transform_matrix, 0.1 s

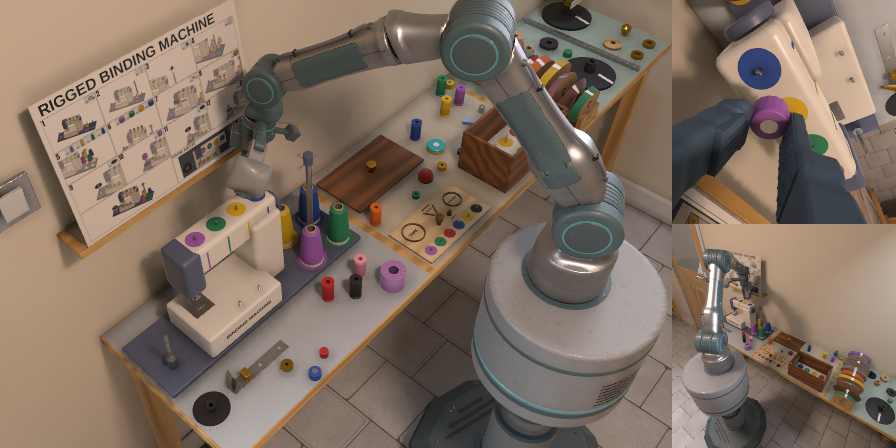R 482 469 312, 9 24 -97, -87 50 4, 25. Base. Camera -504 868 1341, 57 -36 -74, -53 -85 0
matrix: -0.490 -0.867 0.090 0.482 -0.834 0.496 0.240 0.469 -0.253 0.042 -0.967 0.312; gripper: 0.025
base: 0.000 0.000 0.000

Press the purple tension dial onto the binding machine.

matrix: -0.384 -0.921 0.064 0.462 -0.886 0.387 0.255 0.531 -0.260 0.042 -0.965 0.307; gripper: 0.014
